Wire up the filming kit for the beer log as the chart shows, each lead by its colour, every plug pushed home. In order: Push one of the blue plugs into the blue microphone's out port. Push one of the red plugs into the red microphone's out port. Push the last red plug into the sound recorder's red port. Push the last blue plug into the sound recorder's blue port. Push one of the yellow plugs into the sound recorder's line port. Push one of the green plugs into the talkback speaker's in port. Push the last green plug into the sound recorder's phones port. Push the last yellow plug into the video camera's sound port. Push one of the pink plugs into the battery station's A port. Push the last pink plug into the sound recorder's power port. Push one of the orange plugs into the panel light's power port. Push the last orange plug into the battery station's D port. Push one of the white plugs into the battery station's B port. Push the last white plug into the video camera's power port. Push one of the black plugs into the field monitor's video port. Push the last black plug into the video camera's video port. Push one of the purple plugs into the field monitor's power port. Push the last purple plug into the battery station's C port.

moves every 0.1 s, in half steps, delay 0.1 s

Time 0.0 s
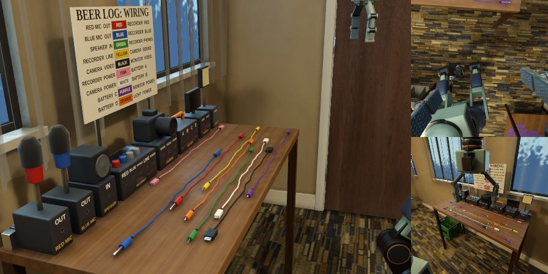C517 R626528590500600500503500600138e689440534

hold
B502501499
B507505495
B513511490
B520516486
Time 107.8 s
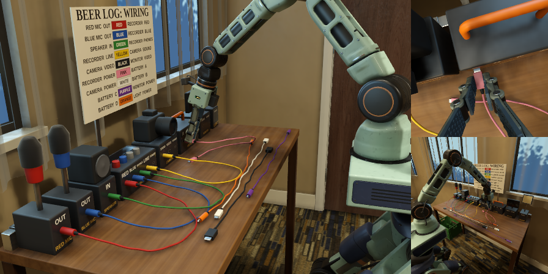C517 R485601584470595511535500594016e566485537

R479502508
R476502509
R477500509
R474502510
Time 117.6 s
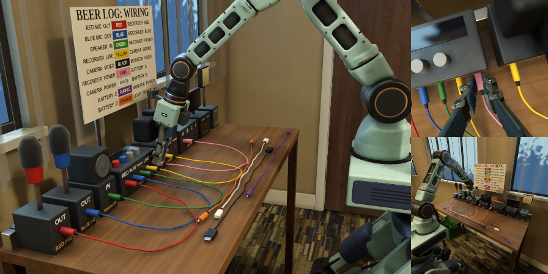C517 R464601533469594512536500593013e554484510

hold
hold
hold
R498500501499500503511
hold
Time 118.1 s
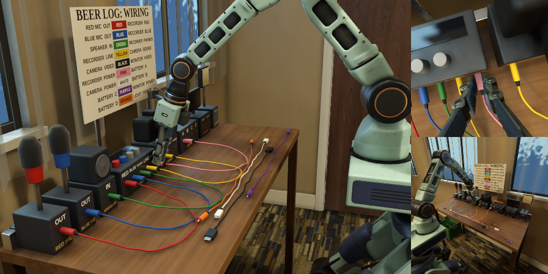C517 R464601533469594512536500593013e554484510

R498500501501500502500
hold
hold
hold
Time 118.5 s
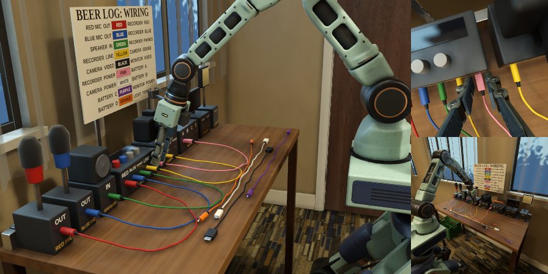C517 R464601533468594512536500593024e554484510

R505490497500502500500
R516478497500506500500
R533466504501512502500
R548460517501520502500
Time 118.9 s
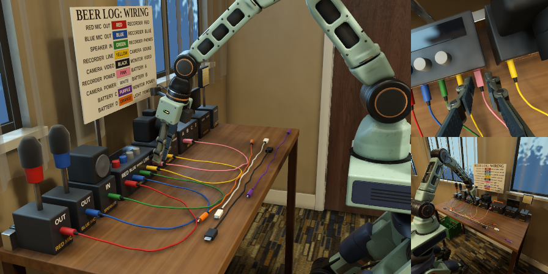C517 R467598533468594513539500592024e556482509

R566460535500532500500
R578468556499540498500
R585480577499544498500
R589490588500546500500
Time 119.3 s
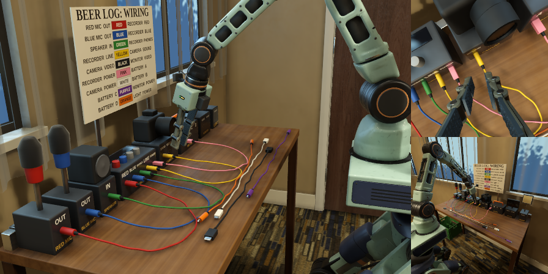C517 R482590543472594521560501580024e567475505

R587494589502546499500
R587494589501546497500
R587500589501546497500
R589506593502546499500
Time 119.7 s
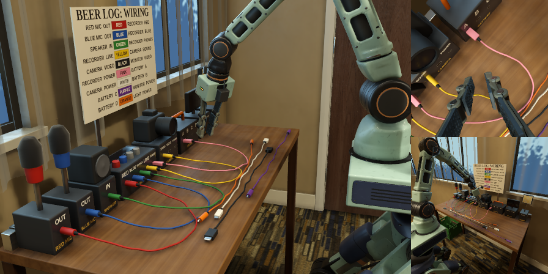C517 R501589562481594529584501554024e574472506

R590512592502546499500
R590516592502546499500
R590520592501546497500
R587520589499542498500
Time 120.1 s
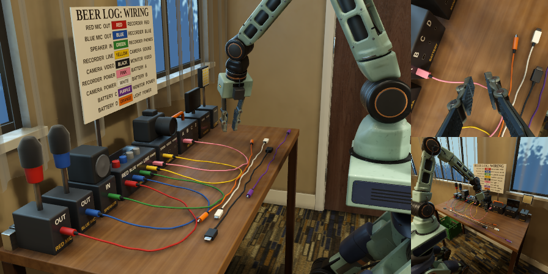C517 R521592582492594534598501521024e574472509

R577518578500538500500
R567514566502532499500
R545508547502522499500
R527506529502514499500
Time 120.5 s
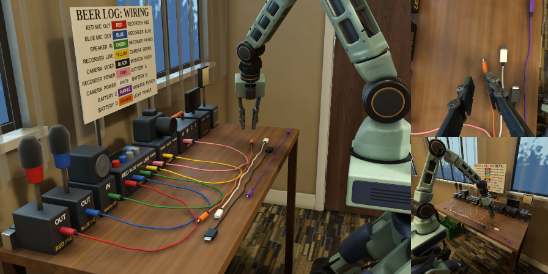C517 R537596599502594534600500495024e571475516

R513504514
hold
hold
R499514503500502500500
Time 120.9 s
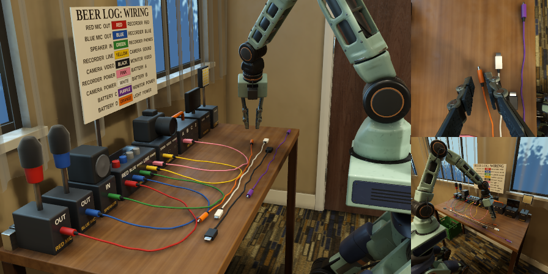C517 R539596601503594535600500490024e570476518

R499532507500504500500
R498550510500504500500
R500558509500504500500
R498552505
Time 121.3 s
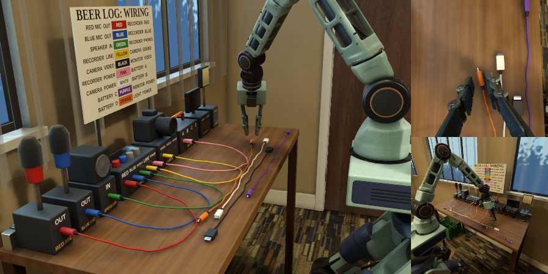C517 R539605603505594534599500488024e565479521

R499538503500502500500
R500518500
hold
R499500498
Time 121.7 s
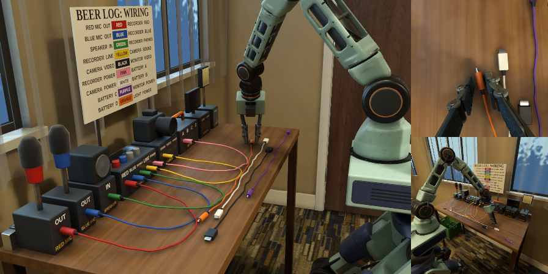C517 R539611603505594534599500486024e560483524

R500500500500500500476
hold
hold
hold
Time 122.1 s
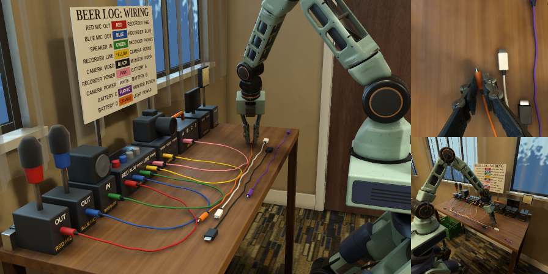C517 R539611603505594534599500486012e560483524

hold
hold
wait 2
R502494508
R503484516
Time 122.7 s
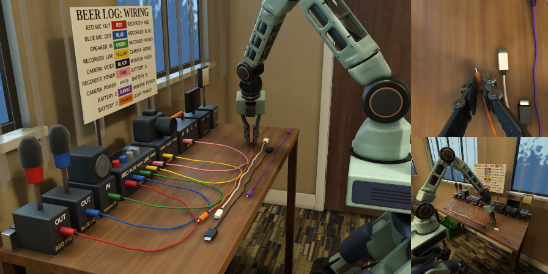C517 R539611603505594534599500486011e560483524

R505470533
R509458551503498501500
R516444575505498502500
R522436592509498500500
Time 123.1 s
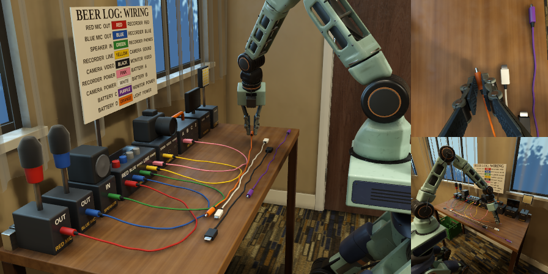C517 R540604613504593535599500487011e563482526

R527436602513496500500
R532440609516494501500
R535442612516494501500
R535446612519494502500
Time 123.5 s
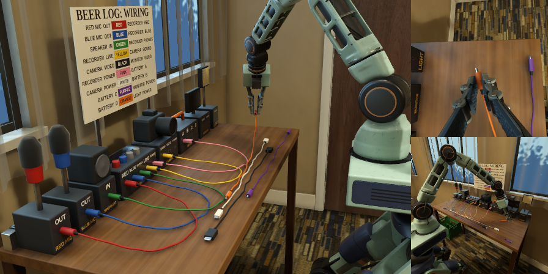C517 R546590635503590544600502490011e568482533

R535446612519492502500
R536444613521492501500
R535444612519494502500
R535446612519494502500
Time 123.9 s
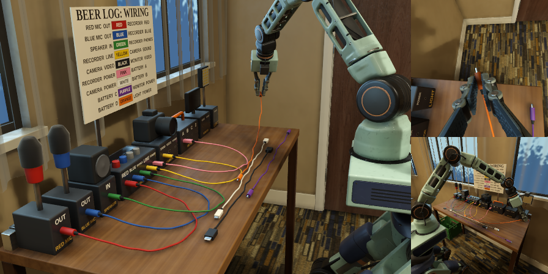C517 R554578660499583555600504496011e574484543

R535446612519494502500
R535446612519492502500
R535446610521492501500
R534448608520492504500
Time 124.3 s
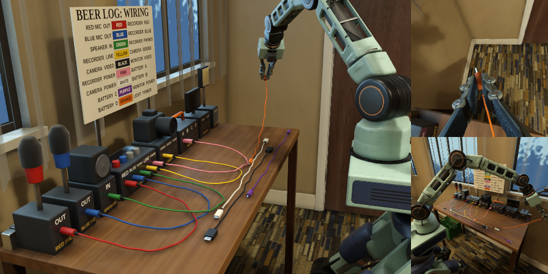C517 R562565685495576565600505501011e580490555

R525458594516490501500
R515470573511486499500
R493492537503478496500
R476512500494472492500
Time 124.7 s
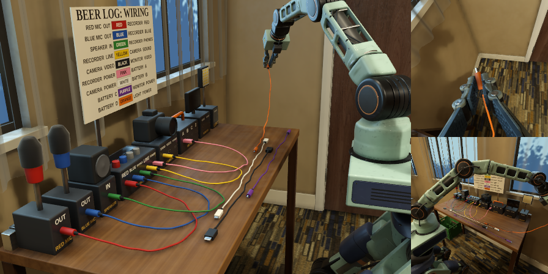C517 R567557703489570571599504511011e588499567

R457534461487466486500
R441550433480460485500
R434560416474458483500
R433566410472456482500
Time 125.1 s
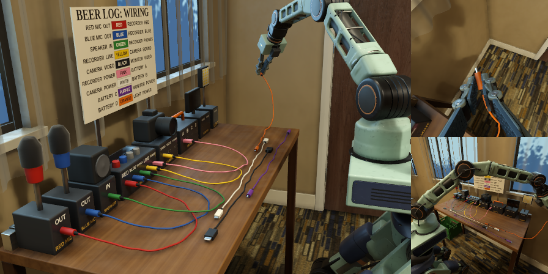C517 R556565694479579558593497538011e592500569

R430568409472456482500
R429568412474454483500
R426572414480452485500
R423574417485450487500
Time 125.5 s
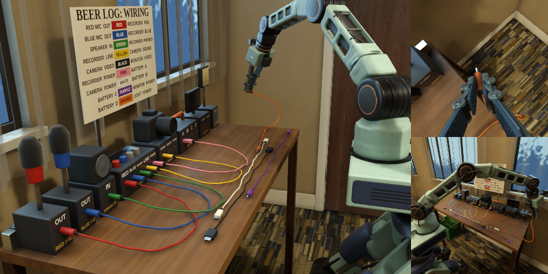C517 R541580674474590534573495568011e589502569

R425570431491452491500
R426566447495456494500
R436554464496466497500
R449542478498474501500
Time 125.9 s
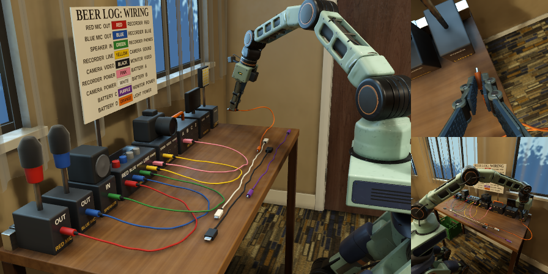C517 R524595660471594519545496589011e584507571

R467528491501484502500
R478516500501492502500
R487506502
R496502502500500500500
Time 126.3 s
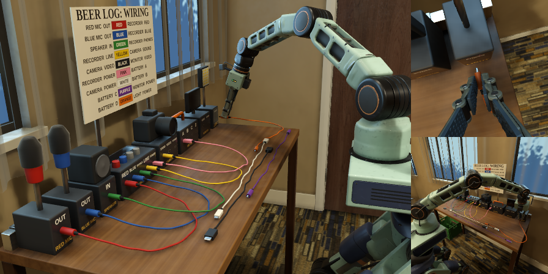C517 R518601658469594515536496593011e581513574

hold
hold
hold
hold
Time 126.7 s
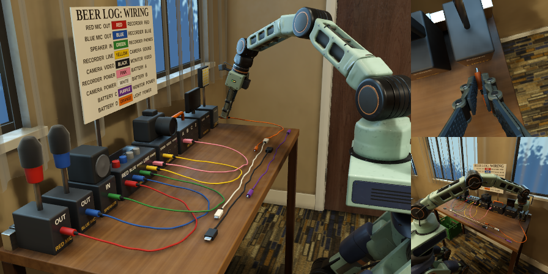C517 R518601658469594515536496593011e581513574

hold
R499500503
R496502506
R494502510
R493502508
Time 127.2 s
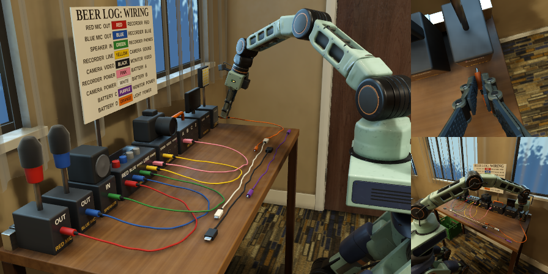C517 R517601659469594515536496593011e580514575

R491502504
R489500505
R489498505
R488500503
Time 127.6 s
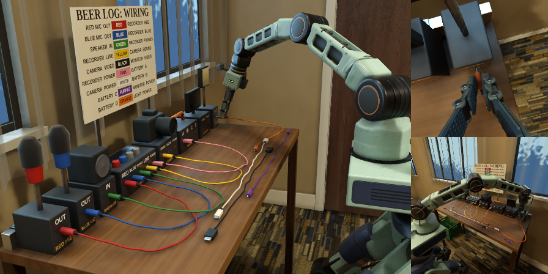C517 R515601661469594515536496593011e579517575

R488500503
R487500504
R483500506
R481500507
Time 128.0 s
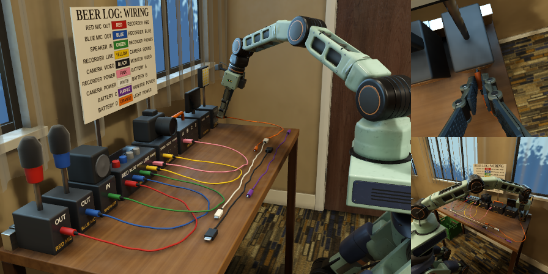C517 R514601661470594515536497593011e577519576

R479502508
R476502509
R473500508
R475500508
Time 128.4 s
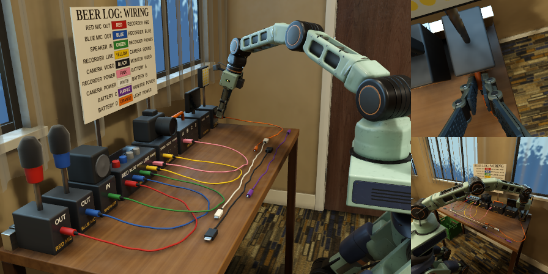C517 R513601662471595514536497593011e575523576

R498502501500500500500
R498500501502500504500
hold
hold
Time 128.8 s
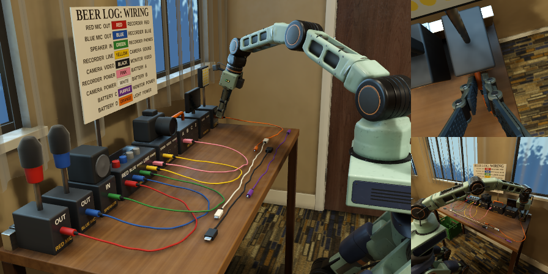C517 R513601662471595515536497593011e575522576

R496500500
hold
R496500500501500502511
R497498499502500504500
R497498499
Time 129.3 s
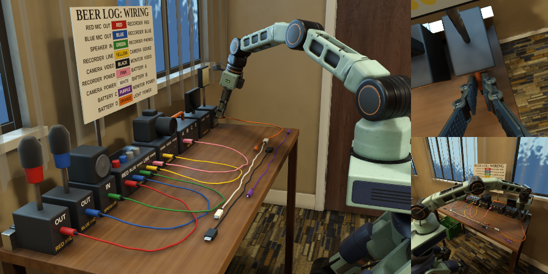C517 R512601662470594515536496593015e576522576

hold
hold
hold
R507488497500496500500
R516476492500492500500
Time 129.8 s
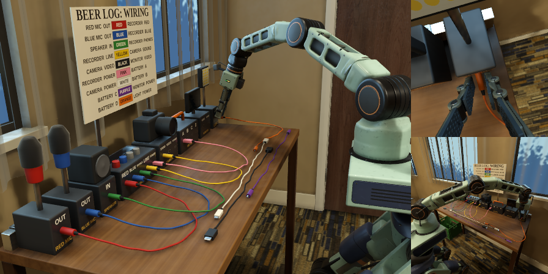C517 R512601661469594515535496594022e576521576

R527464478500482500500
R535458461500470500500
R539460442498458501500
R538470426498448501500
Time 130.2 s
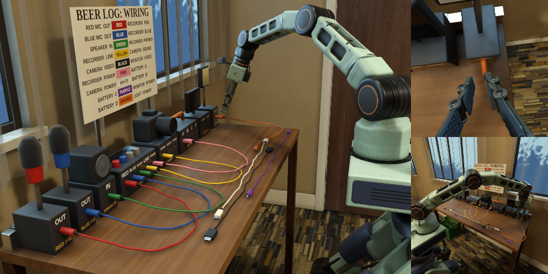C517 R519593655467594510519496598022e582512574

R537482414498440501500
R534488404496438500500
R533494402496436500500
R535500401497434499500
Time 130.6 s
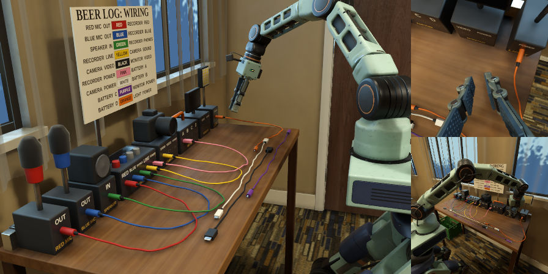C517 R527589636466594494474497597022e594500570

R536506399496434497500
R535514397496436497500
R536520399497438499500
R537522401497438499500
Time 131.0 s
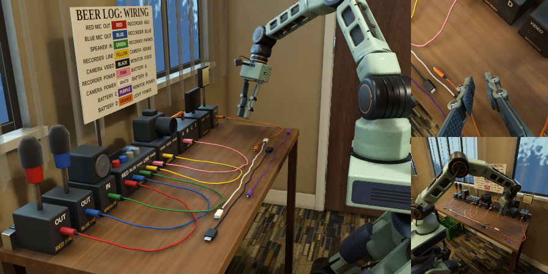C517 R534591613474594478432498573022e601493565

R532522409496444497500
R527520423496452497500
R520514444497464499500
R512508465499478498500
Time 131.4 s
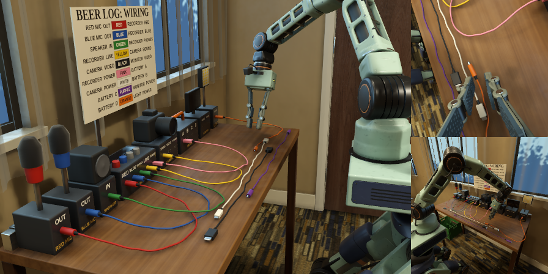C517 R541595595485594469409499541022e604489561

R506504484499490498500
hold
hold
hold
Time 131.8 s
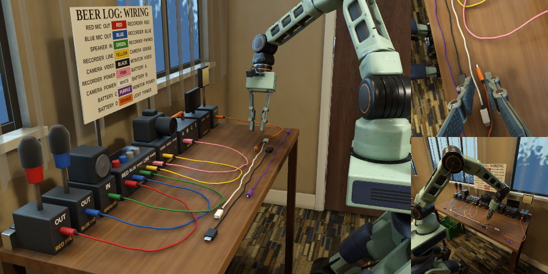C517 R543596592488594468406500534022e604488560

R497514495500496500496
R495530489500492500500
R492548484500488500500
R492556484500488500500
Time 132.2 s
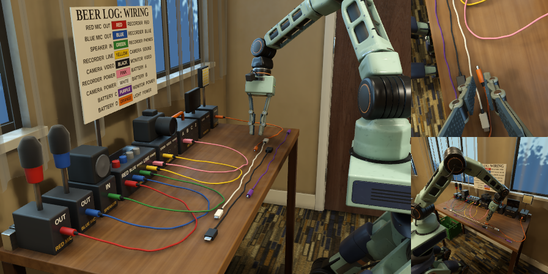C517 R542601590490594467405500531018e603490561

R495550489
R497536499500498500500
R500518500
R500506500
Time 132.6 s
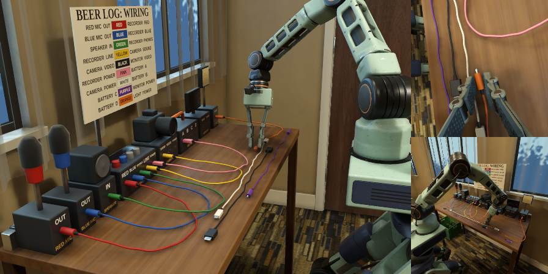C517 R541610589491594466403500526018e601494566

hold
hold
R500500500500500500482
hold
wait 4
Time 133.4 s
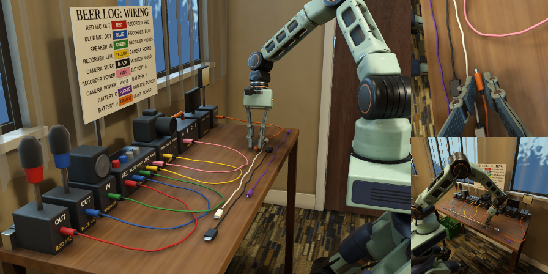C517 R541610589491594466403500526018e601495566

hold
hold
hold
hold
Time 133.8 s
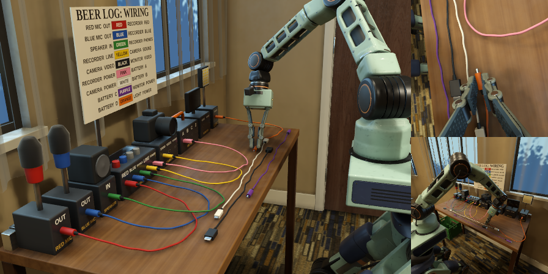C517 R541611589491594466403500526011e601495566

R495492503500504500500
R487480506500510500500
R476466509500520500500
R465456515500530500500
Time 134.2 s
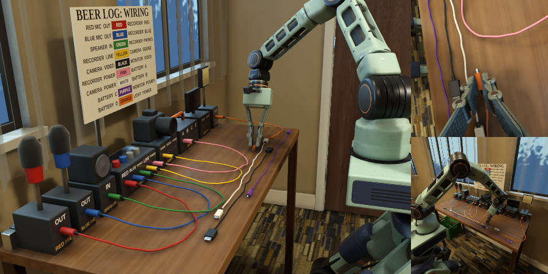C517 R540609589490594466404500530011e601494565

R458452518500540500500
R452456521500550500500
R449468522500556500500
R451482523500560500500
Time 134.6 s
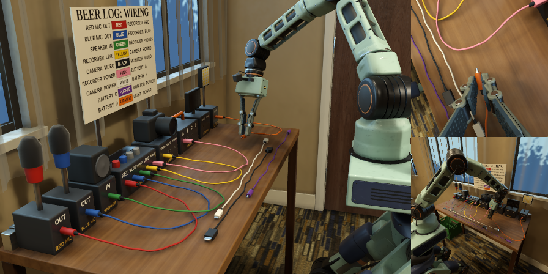C517 R531599593481594471418500557011e599490561

R455492521500562500500
R458498520500562500500
R457500521500562500500
R458502522500562500500
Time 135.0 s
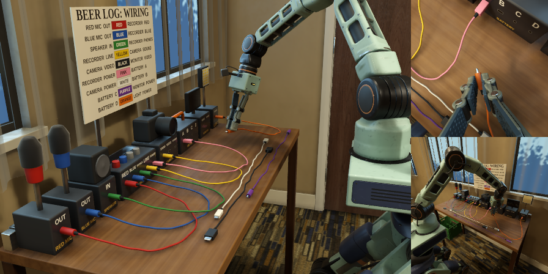C517 R520596597470594483452501588011e595487557

R458502522502564499500
R458502522502562499500
R455506521502558499500
R453508522502552499500
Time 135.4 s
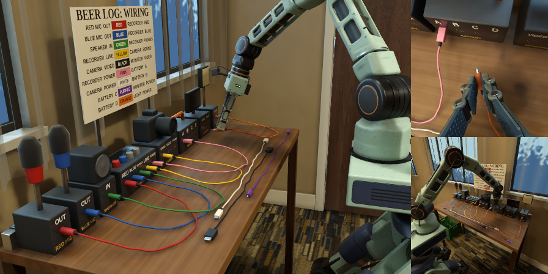C517 R511597602466594498498501600011e587485552

R457510521502542499500
R462512518501532502500
R470512512501522502500
R481510507502510499500
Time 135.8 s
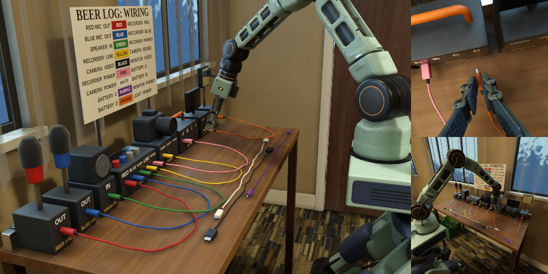C517 R501599607467594510531501595011e577487549

R491504504502504499500
hold
hold
hold
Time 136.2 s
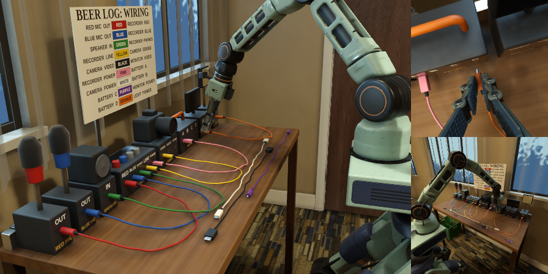C517 R498600608468594512536500593011e574488548

hold
R496502502
R494502507
R494502510
R491502509
